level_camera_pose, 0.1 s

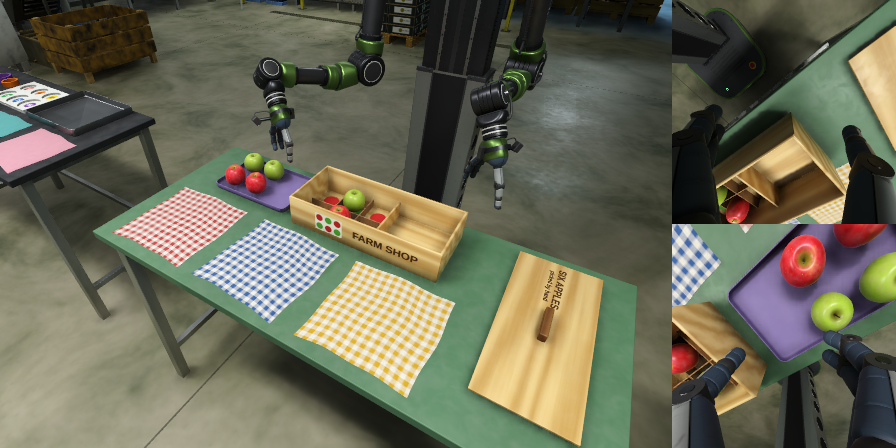R -168 624 1118, 3 100 -8, -45 8 89, 86, tips 0 -52 146, 12 51 147, -12 50 147. L 403 613 892, 0 100 0, 24 0 -97, 126, tips 0 75 145, 12 -74 147, -12 -74 147. Base. Camera 772, 0 64 77, 100 0 0
R458656529503600492455508589086t500500500i500500500m500500500 L601653473500600500524500403126t500500500i500500500m500500500 B500500500

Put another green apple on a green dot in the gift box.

R448657541504600491466510593087t500499500i500501500m500502500
